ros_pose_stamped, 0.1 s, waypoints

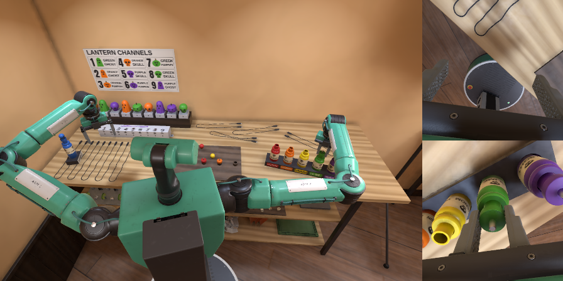R 313 -810 151, 0 1 -100, -75 -66 0, 30. L 558 308 303, 0 0 -100, 29 -96 0, 110. Base. Camera -415 -48 1010, 74 -15 -65, -22 -97 -2
right_pose: {position: {x: 0.3128, y: -0.8099, z: 0.1508}, orientation: {x: -0.911, y: 0.413, z: 0.003, w: 0.002}}
right_gripper: {position: 0.0301}
left_pose: {position: {x: 0.5576, y: 0.3078, z: 0.3032}, orientation: {x: 0.989, y: 0.149, z: -0.001, w: 0.002}}
left_gripper: {position: 0.1100}
base: {forward: 0.0000, left: 0.0000, turn_left: 0.000}

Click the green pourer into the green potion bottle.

right_pose: {position: {x: 0.3128, y: -0.8099, z: 0.1509}, orientation: {x: -0.913, y: 0.407, z: 0.002, w: 0.001}}
right_gripper: {position: 0.0441}
left_pose: {position: {x: 0.5575, y: 0.3081, z: 0.3030}, orientation: {x: 0.989, y: 0.147, z: -0.001, w: 0.002}}
base: {forward: -0.0001, left: 0.0010, turn_left: -0.001}
